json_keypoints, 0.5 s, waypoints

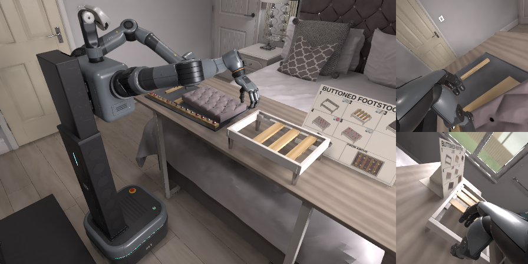R 500 -535 182, 0 2 -100, -10 -99 -2, 52, tips 17 12 124, 27 81 125, 6 81 125, -16 81 121. L 539 -43 119, 9 -1 -100, -7 -100 0, 52, tips 17 -12 124, 27 -81 125, 6 -81 124, -16 -81 121. Base. Camera -483 -1095 767, 61 56 -56, 66 -75 -2
{"right": {"points": [500.4, -536.6, 301.5, 503.7, -498.7, 182.1, 496.3, -570.6, 180.9], "thumb": [16.9, 12.4, 123.6], "index": [26.7, 81.1, 124.9], "middle": [5.6, 81.3, 124.9], "ring": [-15.6, 81.1, 120.9]}, "left": {"points": [527.5, -42.6, 238.3, 536.4, -79.0, 118.9, 541.1, -7.4, 118.9], "thumb": [17.1, -12.4, 123.7], "index": [26.6, -80.8, 124.6], "middle": [5.6, -80.6, 124.5], "ring": [-15.7, -81.2, 120.9]}, "base": [0.0, 0.0, 0.000]}

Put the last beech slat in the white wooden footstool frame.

{"right": {"points": [497.0, -534.2, 304.1, 500.7, -496.3, 184.6, 493.4, -568.6, 183.6], "thumb": [17.0, 12.1, 123.6], "index": [26.3, 81.0, 124.9], "middle": [5.6, 81.2, 124.9], "ring": [-15.2, 81.1, 120.9]}, "left": {"points": [523.4, -41.2, 240.5, 532.9, -78.0, 121.1, 537.7, -6.2, 121.0], "thumb": [17.1, -12.2, 123.8], "index": [26.6, -81.4, 124.3], "middle": [5.6, -81.1, 124.4], "ring": [-15.7, -81.0, 120.9]}, "base": [-20.1, -0.3, 0.028]}
